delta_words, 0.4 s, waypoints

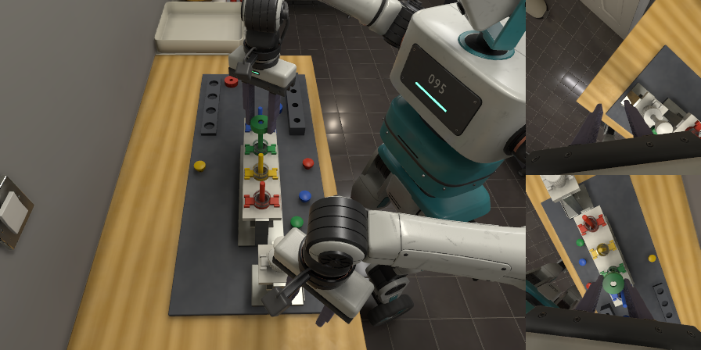R 5 545 575, 0 100 1, -86 0 51, 46. L 86 582 176, 0 100 0, -76 0 65, 50. Base. Camera 777, 1 79 61, 100 -2 0

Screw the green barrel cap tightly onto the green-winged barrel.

R down 10 tipaway 0 close 9 L right 0
